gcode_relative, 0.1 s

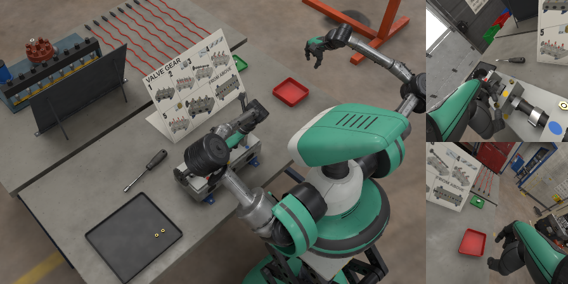R 471 -401 251, -1 0 -100, 97 -26 -1, 22, tips 15 21 124, 16 72 125, 6 44 74, -10 40 66, -21 39 60. L 425 92 153, -1 1 -100, -41 -91 0, 8, tips 17 -30 106, 19 -63 108, 7 -45 64, -10 -42 57, -22 -41 51. Base. Camera -257 697 1404, 47 -38 -80, -65 -76 -2

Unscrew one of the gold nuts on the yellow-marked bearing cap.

T2 G91 G1 X0.5 Y0.0 Z0.3 A-0.2 B0.1 C-12.0 S8.2
T2 M100 (index) -1.0 -0.1 -0.2
T2 M100 (middle) 0.0 0.0 1.3
T2 M100 (ring) 0.1 0.5 2.0
